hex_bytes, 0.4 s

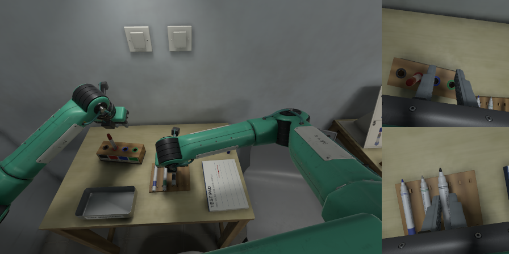R -67 597 365, -2 93 37, 100 0 5, 13. L -277 480 476, 2 90 43, 100 0 -3, 30. Base. Head -11 46. Camera 1416, 0 72 69, 100 0 0

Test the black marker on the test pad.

83AA497F780E62C653FFE801800801800800800BB3800800800800800
